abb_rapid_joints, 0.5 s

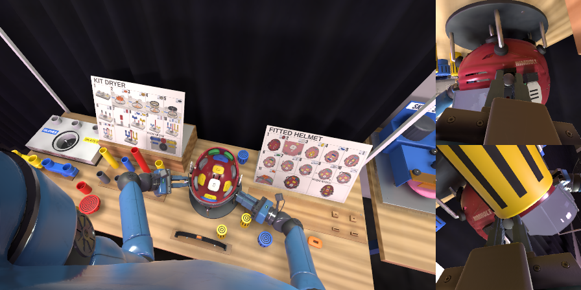R joints -3 -1 56 101 -69 80, 426 5 130, 35 93 -6, -83 34 45, 17. L joints 36 -7 90 54 -87 61, 425 246 147, 46 -67 -59, 89 35 30, 17. Torso joints 837. Base. Head 14 56. Camera 99 17 971, 54 14 -83, 25 -97 0
T_ROB_R: MoveAbsJ [-2.6,-1.0,55.6,101.0,-69.2,80.2], vmax, fine, tool0;
T_ROB_R: g_MoveTo 17.2;
T_ROB_L: MoveAbsJ [36.4,-7.0,89.6,54.1,-87.4,61.2], vmax, fine, tool0;
T_ROB_L: g_MoveTo 17.3;
Set_torso [836.6];
Set_base [0.0,0.0,0.0];
Set_head [14.3,55.9];

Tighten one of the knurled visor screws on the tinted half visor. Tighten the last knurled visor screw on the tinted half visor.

T_ROB_R: MoveAbsJ [-2.6,-1.2,55.8,101.3,-68.9,73.9], vmax, fine, tool0;
T_ROB_R: g_MoveTo 30.2;
T_ROB_L: MoveAbsJ [37.0,-5.7,87.8,54.6,-89.3,62.8], vmax, fine, tool0;
T_ROB_L: g_MoveTo 30.3;
Set_base [-0.1,0.1,0.0];
